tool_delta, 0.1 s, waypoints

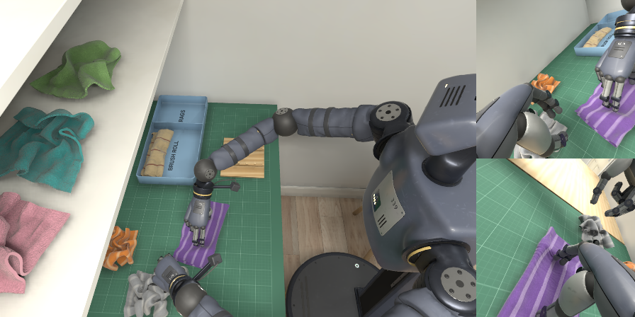R -113 1039 531, 0 100 0, -25 0 -97, 85, tips 15 -4 125, 24 97 126, 6 96 126, -10 40 66, -21 39 59. L -170 946 359, 2 95 31, 78 17 -60, 29, tips 15 -25 124, 23 -69 125, 7 -69 125, -10 -40 66, -22 -39 59. Base. Camera 1840, 0 78 63, 100 0 0

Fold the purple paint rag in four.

R500500504500500501500t500500500i500500500m500499500r500500500l500500500 L500500500500500500499t500500500i500501500m500501500r500500500l500500500 B500500500
